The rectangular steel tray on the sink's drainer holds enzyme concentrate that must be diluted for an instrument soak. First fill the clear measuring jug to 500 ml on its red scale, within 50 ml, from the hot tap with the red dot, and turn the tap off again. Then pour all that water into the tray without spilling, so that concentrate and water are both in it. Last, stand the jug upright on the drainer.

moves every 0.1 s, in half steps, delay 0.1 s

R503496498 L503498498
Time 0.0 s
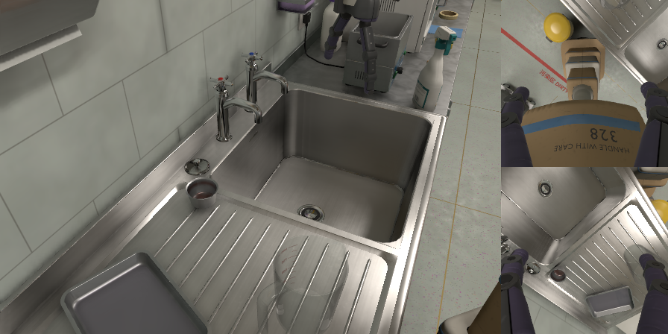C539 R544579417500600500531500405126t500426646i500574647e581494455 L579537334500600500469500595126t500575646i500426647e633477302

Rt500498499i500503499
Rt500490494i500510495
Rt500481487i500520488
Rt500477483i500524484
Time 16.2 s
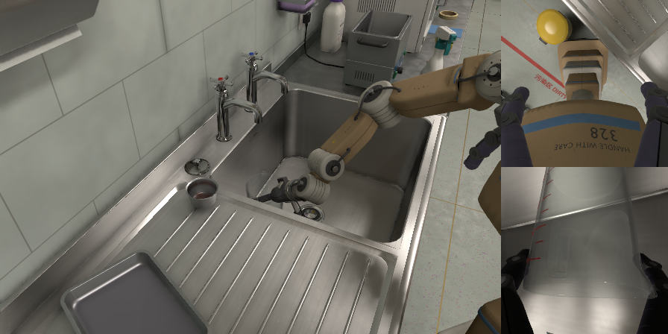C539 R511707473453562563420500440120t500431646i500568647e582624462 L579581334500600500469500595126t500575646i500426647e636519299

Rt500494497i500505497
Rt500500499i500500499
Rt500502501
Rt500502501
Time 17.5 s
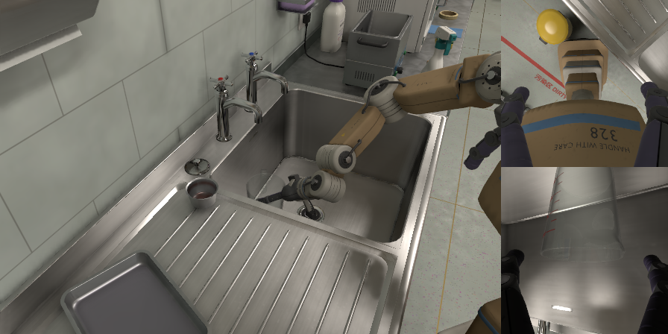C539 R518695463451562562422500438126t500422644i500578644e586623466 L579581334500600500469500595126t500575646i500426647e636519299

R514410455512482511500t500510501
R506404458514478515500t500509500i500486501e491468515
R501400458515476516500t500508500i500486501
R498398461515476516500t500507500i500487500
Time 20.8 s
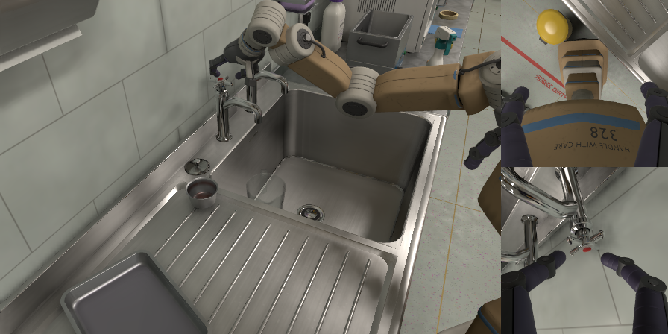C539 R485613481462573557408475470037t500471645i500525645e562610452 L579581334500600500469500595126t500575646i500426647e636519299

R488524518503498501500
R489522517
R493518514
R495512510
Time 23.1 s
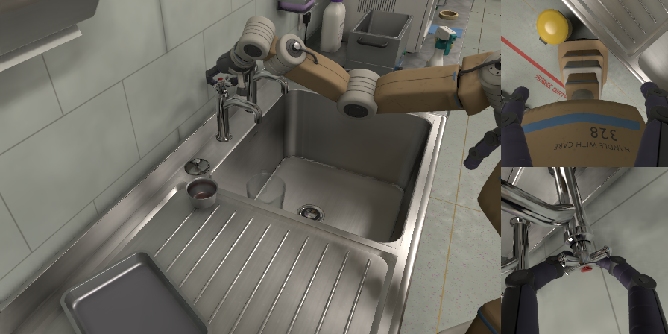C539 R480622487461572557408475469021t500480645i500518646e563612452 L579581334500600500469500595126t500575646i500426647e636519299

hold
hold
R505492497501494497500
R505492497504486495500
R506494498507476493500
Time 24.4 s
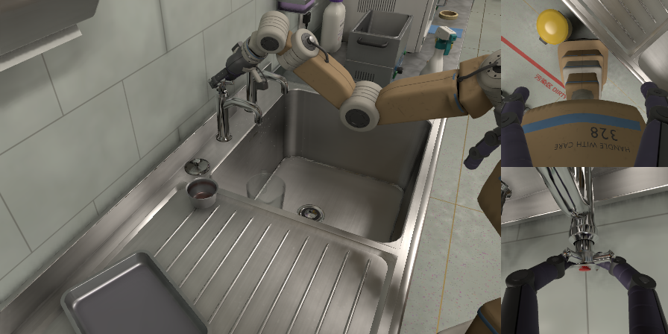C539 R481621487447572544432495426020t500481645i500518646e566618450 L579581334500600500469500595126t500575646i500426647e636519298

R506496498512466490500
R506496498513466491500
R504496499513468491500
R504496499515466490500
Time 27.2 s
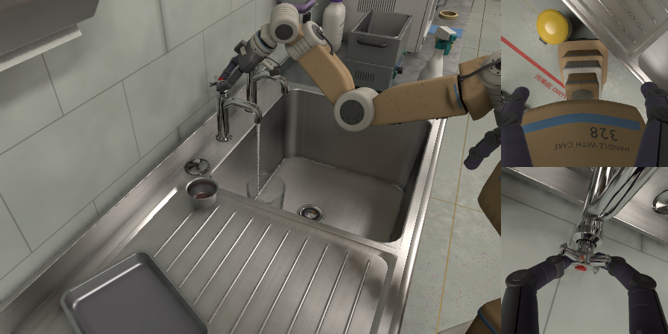C539 R481621487435573523487519403020t500480646i500516644e562617445 L579581334500600500469500595126t500575646i500426647e636519299

hold
hold
hold
hold
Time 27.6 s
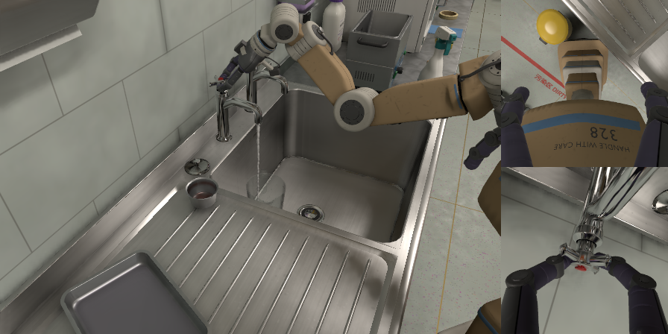C539 R481621487435573523487519403020t500480646i500516644e562617445 L579581334500600500469500595126t500575646i500426647e636519299

hold
Rt500531483i500463480
hold
hold
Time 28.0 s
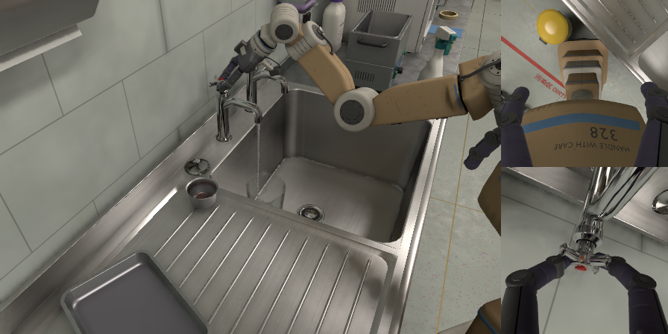C539 R481621487435573523487519403020t500480646i500517644e562617445 L579581334500600500469500595126t500575646i500426647e636519299

hold
hold
hold
hold
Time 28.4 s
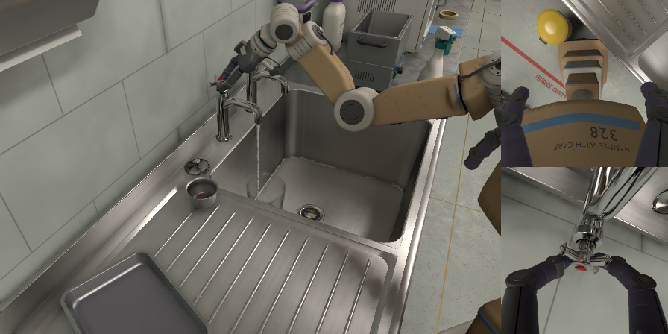C539 R481621487435573523487519403020t500480646i500517644e562617445 L579581334500600500469500595126t500575646i500426647e636519299

hold
hold
hold
hold
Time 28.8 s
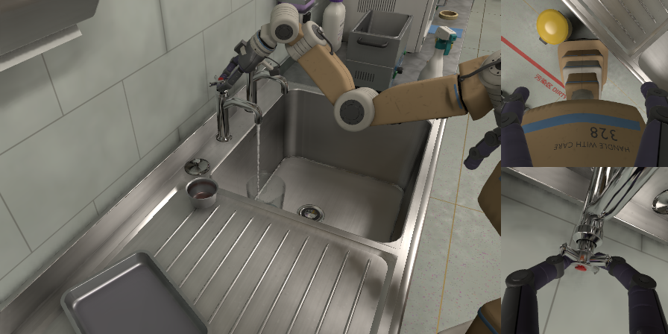C539 R481621487435573523487519403020t500480646i500517644e562617445 L579581334500600500469500595126t500575646i500426647e636519299

hold
hold
Ri500464481
hold
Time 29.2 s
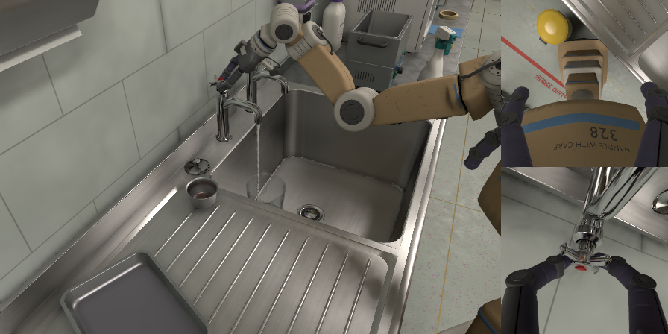C539 R481621487435573523487519403020t500480646i500517644e562617445 L579581334500600500469500595126t500575646i500426647e636519299

hold
hold
hold
hold
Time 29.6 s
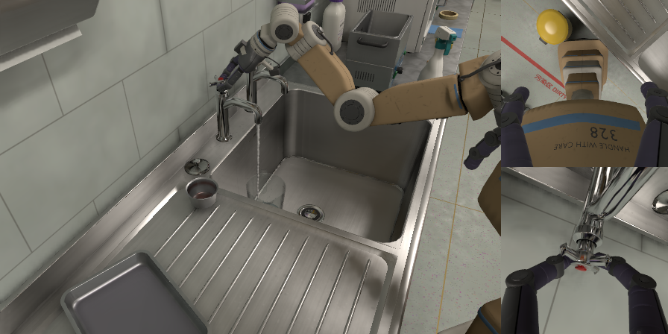C539 R481621487435573523487519403020t500480646i500517644e562617445 L579581334500600500469500595126t500575646i500426647e636519299

hold
hold
hold
hold
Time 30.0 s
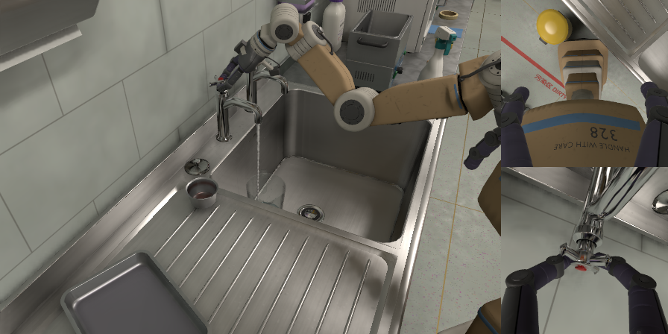C539 R481621487435573523487519403020t500480646i500517644e562617445 L579581334500600500469500595126t500575646i500426647e636519299

hold
hold
hold
hold
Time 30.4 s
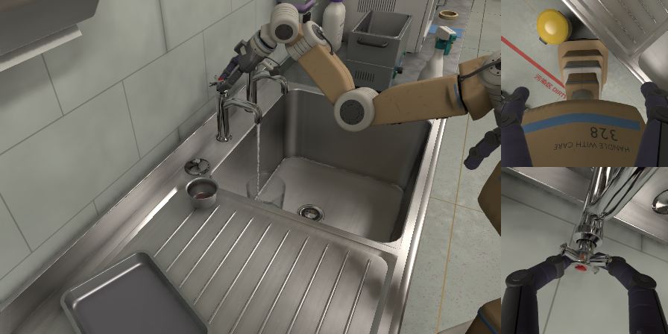C539 R481621487435573523487519403020t500480646i500517644e562617445 L579581334500600500469500595126t500575646i500426647e636519299

hold
hold
hold
Rt500532482i500464482
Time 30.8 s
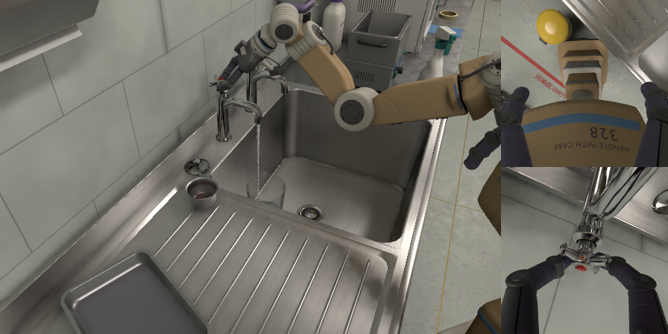C539 R481621487435573523487519403020t500480646i500517644e562617445 L579581334500600500469500595126t500575646i500426647e636519299

hold
hold
hold
hold
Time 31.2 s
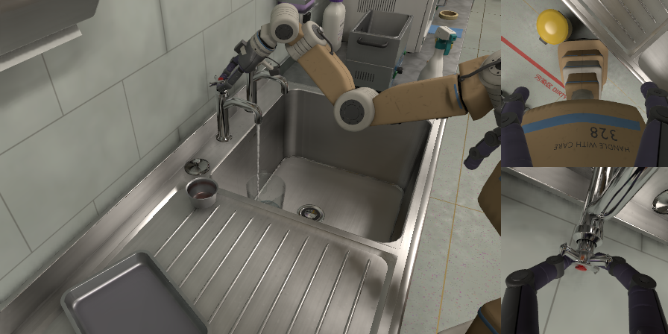C539 R481621487435573523487519403020t500480646i500517645e562617445 L579581334500600500469500595126t500575646i500426647e636519299

hold
hold
hold
hold
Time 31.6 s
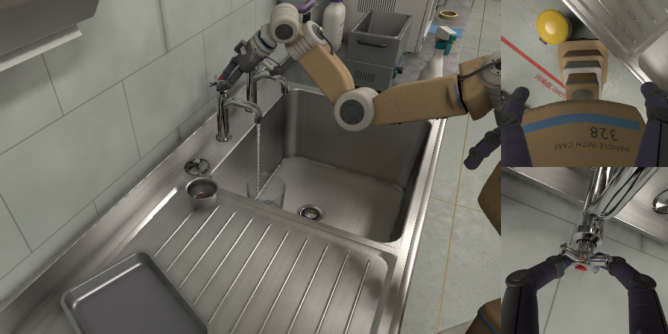C539 R481621487435573523487519403020t500480646i500517645e562617445 L579581334500600500469500595126t500575646i500426647e636519299

hold
hold
hold
hold
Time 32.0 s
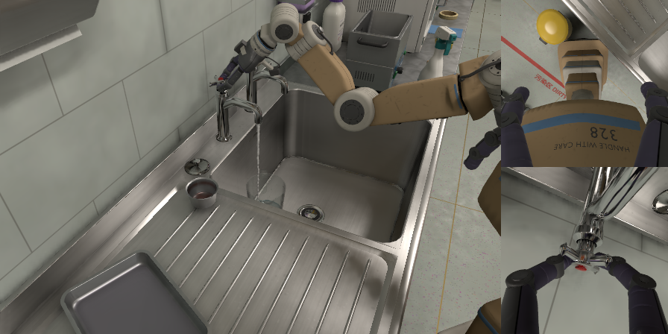C539 R481621487435573523487519403020t500480646i500517645e562617445 L579581334500600500469500595126t500575646i500426647e636519299

hold
hold
hold
hold
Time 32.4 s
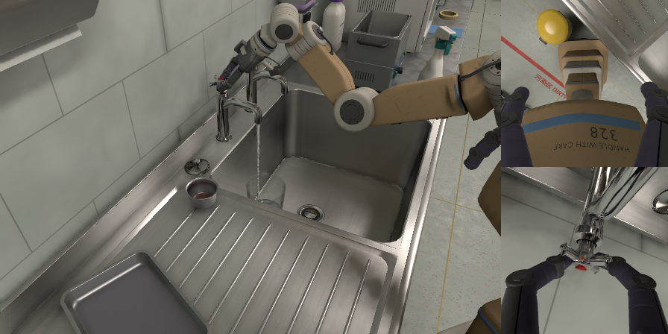C539 R481621487435573523487519403020t500480646i500517645e562617445 L579581334500600500469500595126t500575646i500426647e636519299

hold
Ri500464483
hold
hold
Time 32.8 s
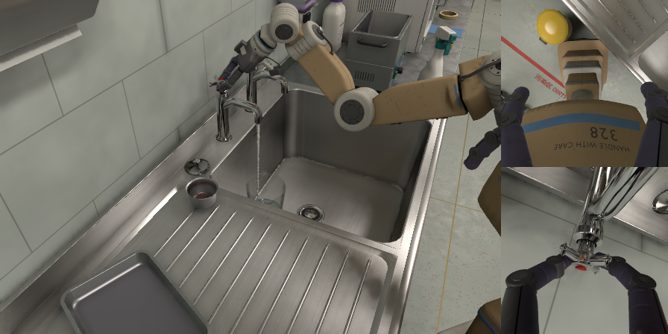C539 R481621487435573523487519403020t500480646i500517645e562617445 L579581334500600500469500595126t500575646i500426647e636519299

hold
hold
hold
hold
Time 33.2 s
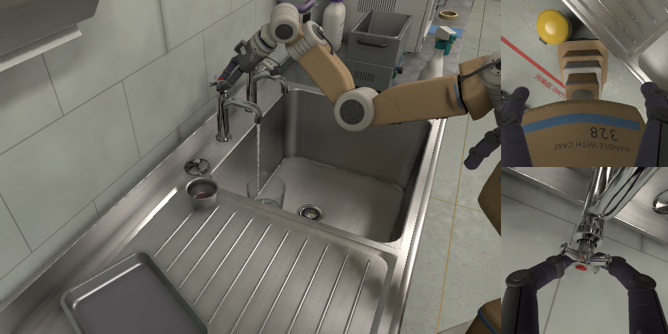C539 R481621487435573523487519403020t500480646i500517645e562617445 L579581334500600500469500595126t500575646i500426647e636519299

hold
hold
hold
hold
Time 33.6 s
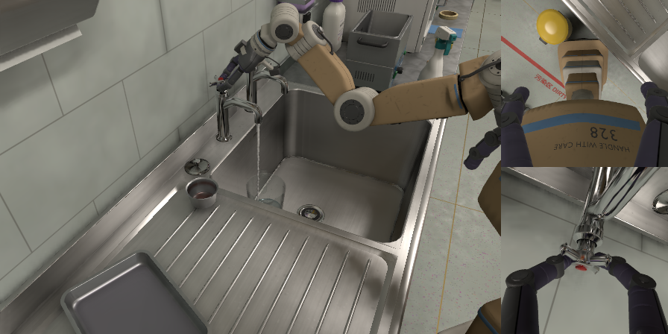C539 R481621487435573523487519403020t500480646i500517645e562617445 L579581334500600500469500595126t500575646i500426647e636519299

hold
hold
hold
hold
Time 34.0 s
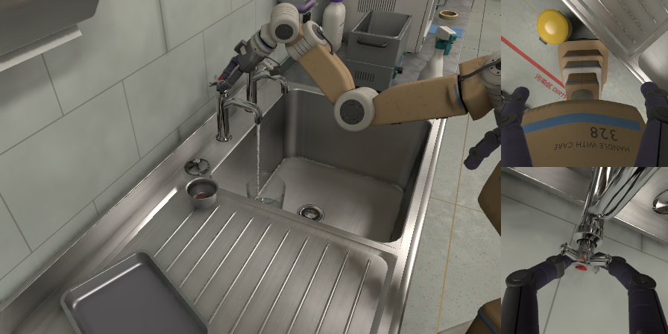C539 R481621487435573523487519403020t500480646i500517645e562617445 L579581334500600500469500595126t500575646i500426647e636519299

hold
hold
hold
hold
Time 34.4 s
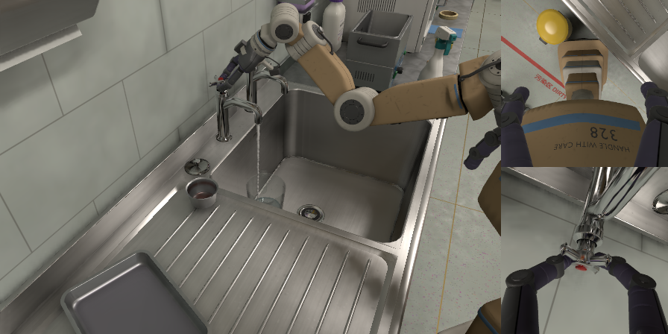C539 R481621487435573523487519403020t500480646i500517645e562617445 L579581334500600500469500595126t500575646i500426647e636519299

Rt500532481i500465483
hold
hold
hold
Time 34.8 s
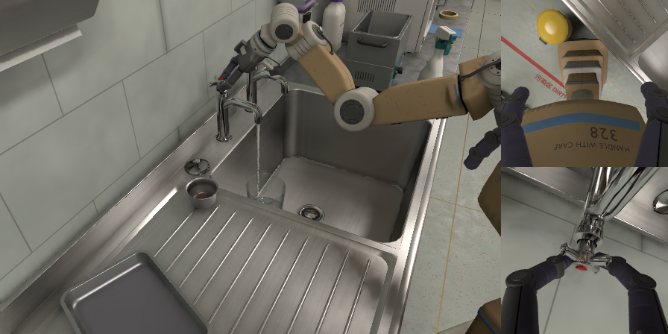C539 R481621487435573523487519403020t500480645i500517645e562617445 L579581334500600500469500595126t500575646i500426647e636519299

hold
hold
hold
hold
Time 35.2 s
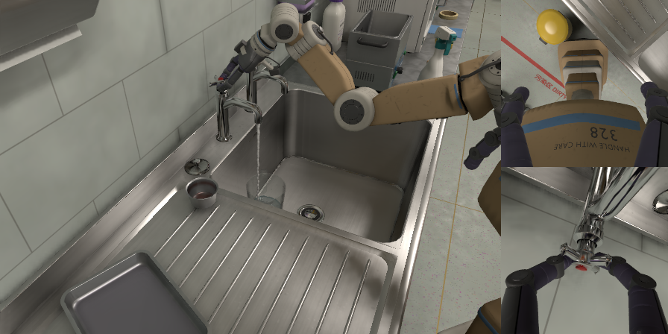C539 R481621487435573523487519403020t500480645i500517645e562617445 L579581334500600500469500595126t500575646i500426647e636519299

hold
hold
hold
hold
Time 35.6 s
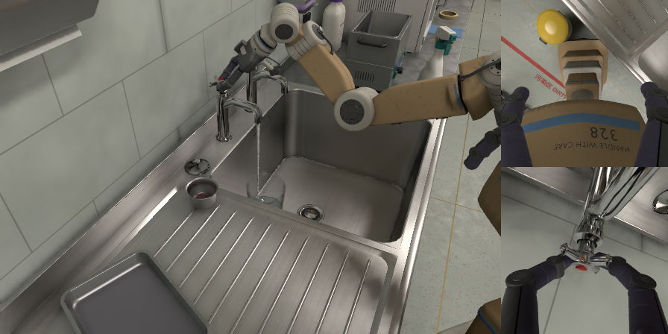C539 R481621487435573523487519403020t500480645i500517645e562617445 L579581334500600500469500595126t500575646i500426647e636519299

hold
hold
hold
hold
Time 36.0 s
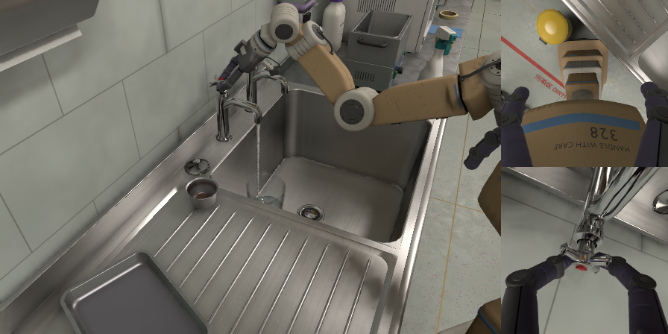C539 R481621487435573523487519403020t500480645i500517645e562617445 L579581334500600500469500595126t500575646i500426647e636519299

hold
hold
hold
hold
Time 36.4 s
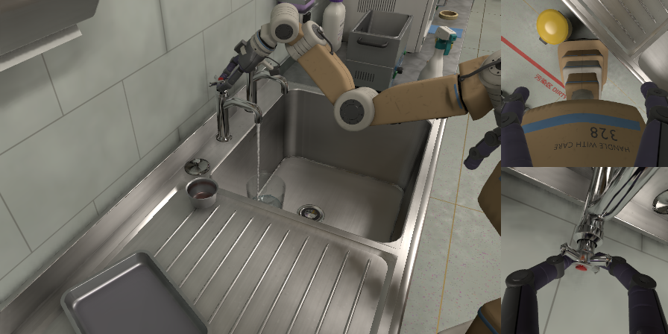C539 R481621487435573523487519403020t500480645i500517645e562617445 L579581334500600500469500595126t500575646i500426647e636519299

hold
hold
hold
hold
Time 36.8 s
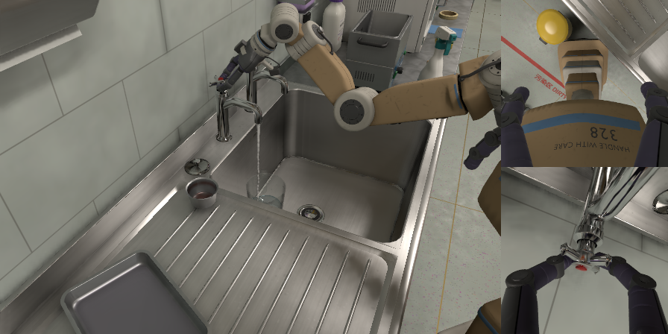C539 R481621487435573523487519403020t500480645i500517645e562617445 L579581334500600500469500595126t500575646i500426647e636519299

hold
hold
hold
hold
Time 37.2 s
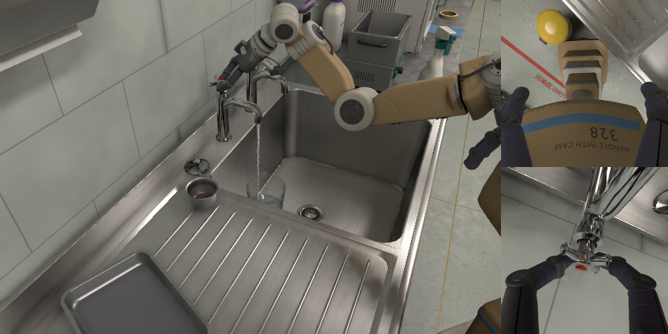C539 R481621487435573523487519403020t500480645i500517645e562617445 L579581334500600500469500595126t500575646i500426647e636519299

hold
hold
hold
hold
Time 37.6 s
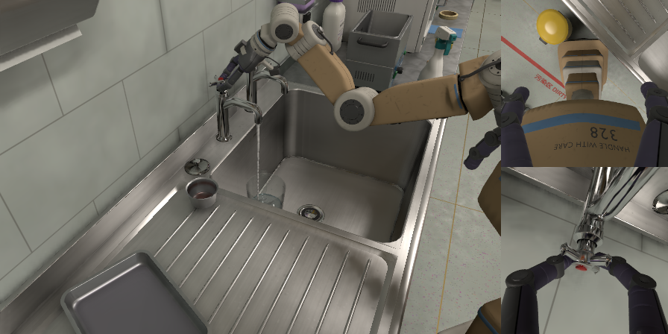C539 R481621487435573523487519403020t500480645i500517645e562617445 L579581334500600500469500595126t500575646i500426647e636519299

hold
R503496498503506501500
R503496498499514503500t500533480i500465484
R503498498495524503500
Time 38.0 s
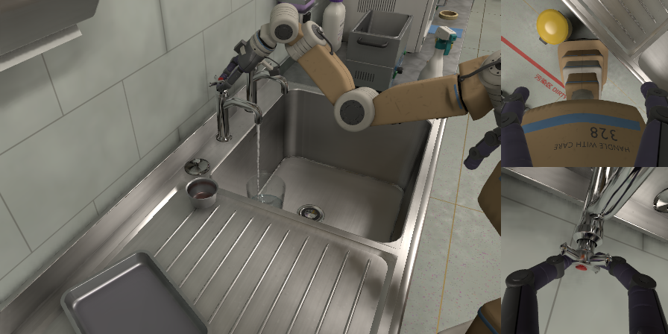C539 R481621487436573524484518403020t500481645i500517645e562617445 L579581334500600500469500595126t500575646i500426647e636519299

R503498498492532505500
R503498498490534507500
R503498498490536507500
R502498496490536507500
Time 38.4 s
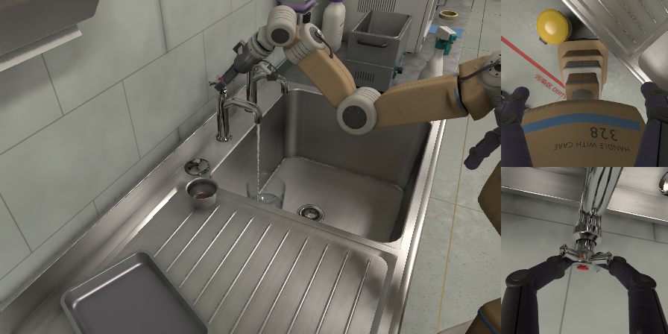C539 R481621487439572532462509408020t500482645i500518646e564619446 L579581334500600500469500595126t500575646i500426647e636519299

R502498496488536508500t500531481i500463482
R502498496488536508500
R501498494489536509500
R501498494489536509500t500530482i500461480
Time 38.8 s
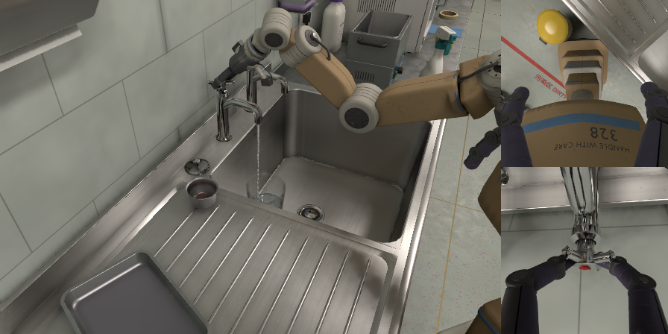C539 R481621488445573541440499420020t500483644i500519646e565618449 L579581334500600500469500595126t500575646i500426647e636519299

R501498494489536509500
R501498494490536511500
R500498493489536512500t500528484i500459479
R498498494489536512500
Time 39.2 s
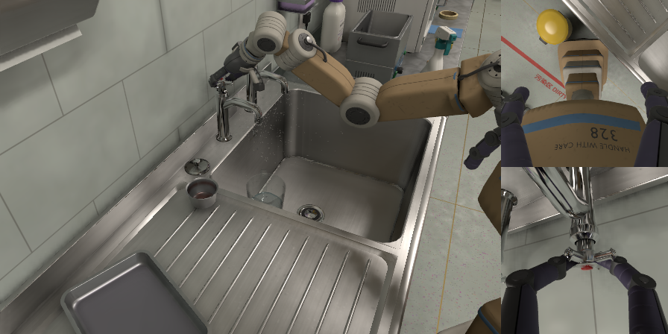C539 R481621488452572549421489439019t500484643i500520647e565616451 L579581334500600500469500595126t500575646i500426647e636519299

R498498494490536514500i500458477
R498498494490534514500
R498498494490536514500
R499500491492536513500
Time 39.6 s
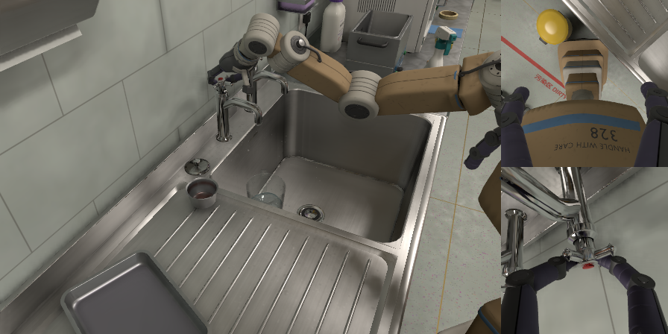C539 R481621488459572556410478462019t500484643i500520648e564613452 L579581334500600500469500595126t500575646i500426647e636519299

R497500492493534514500
R497498495493530514500
R498498497493522512500
R499498498497518509500
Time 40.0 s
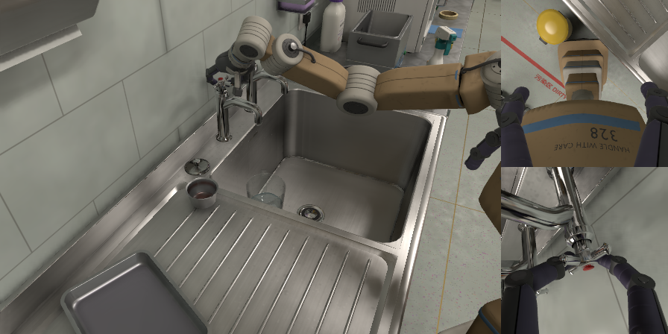C539 R481621487465573559406472480022t500482643i500520648e562609451 L579581334500600500469500595126t500575646i500426647e636519299

hold
hold
R499498498501510504500t500522490i500466484
R499498498504502502500t500508497i500488496
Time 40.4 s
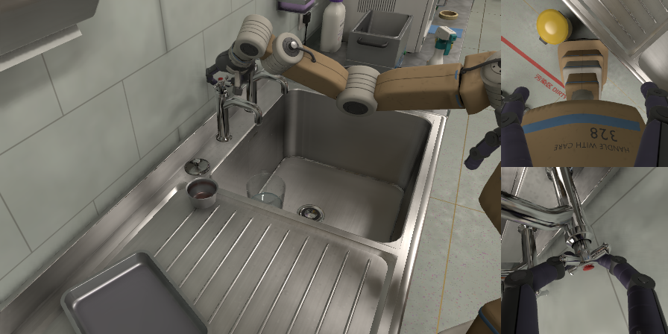C539 R481621487465573558406471480021t500482643i500520648e562609451 L579581334500600500469500595126t500575646i500426647e635519299

R499498498506498501500t500499500i500501500
R499498498504496499500t500496500i500504500
Rt500495500i500506500
Rt500498501
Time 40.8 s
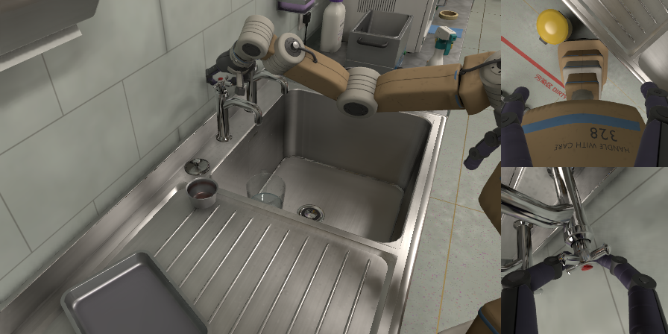C539 R481621487463573558407473474027t500478644i500522648e563610452 L579581334500600500469500595126t500575646i500426647e636519299

R507490493501500502500t500491501i500510499
R511482488t500476502i500518499
R516476480502496499500t500474501i500517498
R520474472503494498500t500494501i500503499
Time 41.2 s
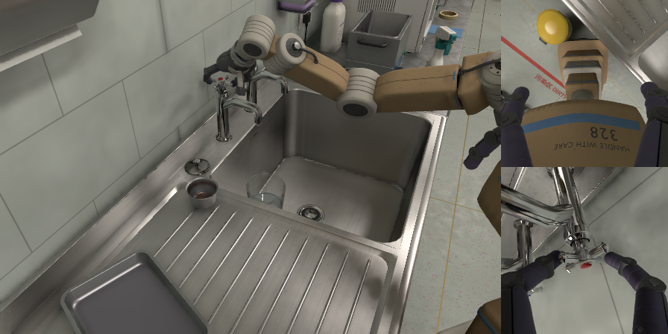C539 R481619485462572558408473473056t500462646i500535648e563611452 L579581334500600500469500595126t500575646i500426647e636519299

R523484461505488497500t500494500i500508499
R524500453509484496500t500485500i500518500
R524522446515480497500t500470500i500531500
R524542441519478497500t500469496i500535496
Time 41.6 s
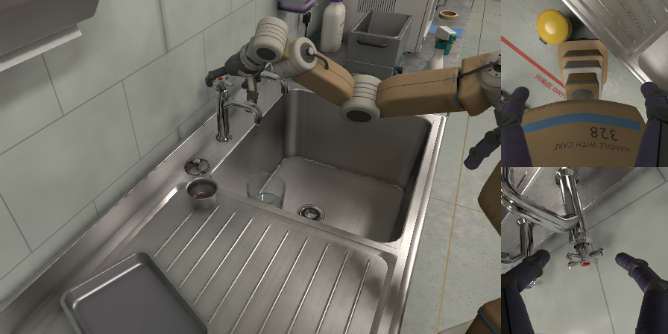C539 R486618477458569558410477462087t500446646i500550647e565615452 L579581334500600500469500595126t500575646i500426647e636519299

R523556437521474496500t500481497
R523562437521472496500t500490497
R523564437521474496500
R523566437521474496500
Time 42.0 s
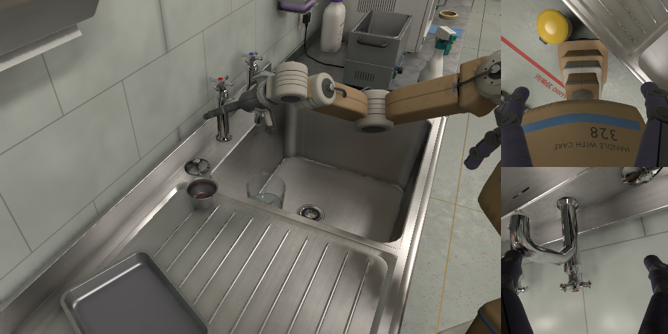C539 R491631463448561560419487442126t500418642i500579644e574625455 L579581334500600500469500595126t500575646i500426647e636519299

R521570448519476497500t500501500
R519572459516480499500t500502500
R519578478512486500500t500501500
R521580499506492498500
